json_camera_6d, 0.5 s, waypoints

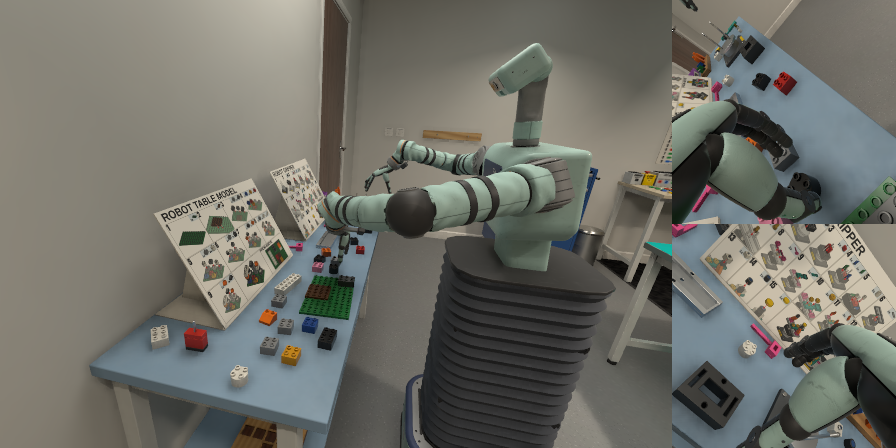R 182 -145 1337, -5 94 34, -98 -12 19, 81, tips 13 -10 103, 18 89 104, 3 90 105. L 21 96 966, -5 94 34, -22 32 -92, 46, tips 13 -10 105, 18 -68 105, 4 -68 105. Base. Camera 483, 5 -94 -33
{"right": {"position": [0.182, -0.145, 1.337], "rotation": [-0.215, 0.321, -0.923, -0.976, -0.117, 0.186], "gripper": 0.081, "thumb": [0.013, -0.010, 0.103], "index": [0.018, 0.089, 0.104], "middle": [0.003, 0.090, 0.105]}, "left": {"position": [0.021, 0.096, 0.966], "rotation": [0.974, 0.119, -0.190, -0.219, 0.317, -0.923], "gripper": 0.046, "thumb": [0.013, -0.010, 0.105], "index": [0.018, -0.068, 0.105], "middle": [0.004, -0.068, 0.105]}, "base": [0.000, 0.000, 0.000]}

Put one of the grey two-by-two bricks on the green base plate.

{"right": {"position": [0.182, -0.145, 1.337], "rotation": [-0.214, 0.320, -0.923, -0.976, -0.118, 0.185], "gripper": 0.081, "thumb": [0.013, -0.010, 0.103], "index": [0.018, 0.089, 0.104], "middle": [0.003, 0.089, 0.105]}, "left": {"position": [0.005, 0.079, 1.041], "rotation": [0.966, 0.130, -0.225, -0.255, 0.314, -0.915], "gripper": 0.046, "thumb": [0.013, -0.010, 0.105], "index": [0.018, -0.068, 0.105], "middle": [0.004, -0.069, 0.105]}, "base": [0.000, 0.000, 0.000]}
